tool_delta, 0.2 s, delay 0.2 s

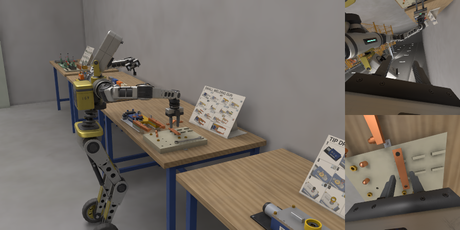R 14 726 2065, 0 100 0, 89 0 46, 38. L -293 421 2529, 20 6 -98, 89 -43 16, 56. Base. Camera 1664, 0 30 95, 100 0 0

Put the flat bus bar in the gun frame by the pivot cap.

R500500503500500500500 L500500500 B500500500
